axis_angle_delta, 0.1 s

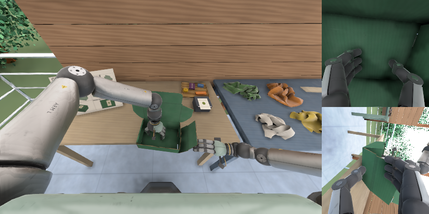R 359 -201 855, 16 96 -21, -18 24 95, 45, tips 0 -33 145, 23 30 147, 0 30 147, -23 29 146. L 462 35 801, -3 1 -100, 12 99 1, 66, tips 0 42 145, 23 -41 147, 0 -41 146, -23 -41 146. Base. Head 0 49. Camera 129 -2 1461, 66 0 -75, 0 -100 0

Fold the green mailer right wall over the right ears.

right position: 1.6 3.6 2.0; rotation: -0.41 0.83 0.39 8.6; thumb: 0.0 0.0 0.0; index: 0.0 0.0 0.0; middle: 0.0 0.0 0.0; ring: 0.0 0.2 0.0
left position: 0.0 0.0 -0.8; rotation: 0.85 0.53 0.01 1.8; gripper: 6.6; thumb: 0.0 0.0 0.0; index: 0.0 0.0 0.0; middle: 0.0 0.0 0.0; ring: 0.0 -1.7 0.1
base: 0.0 0.0 0.0
head: -0.1 0.1
